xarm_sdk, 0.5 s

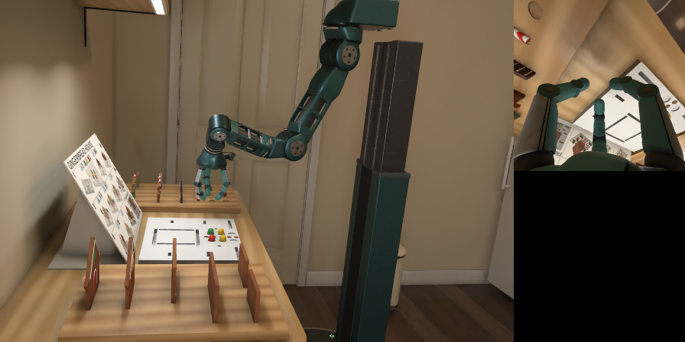R 487 78 87, 1 0 -100, -21 98 0, 36, tips 0 -27 153, 23 13 153, -23 13 153. Base. Camera 535 1540 513, -13 -97 -22, -99 12 7
arm.set_servo_cartesian([486.7, 77.8, 87.3, -179.9, 0.6, -168.1])
arm.set_gripper_position(209)
arm.move_thumb(0.0, -26.6, 152.9)
arm.move_index(23.1, 13.3, 152.7)
arm.move_middle(-22.5, 13.0, 152.6)
base.move(0.0, 0.0, 0.0)

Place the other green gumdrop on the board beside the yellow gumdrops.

arm.set_servo_cartesian([491.4, -49.2, 89.6, -179.0, 0.1, -184.5])
arm.set_gripper_position(208)
arm.move_thumb(0.0, -26.2, 152.9)
arm.move_index(22.6, 13.1, 152.7)
arm.move_middle(-22.3, 12.7, 152.6)
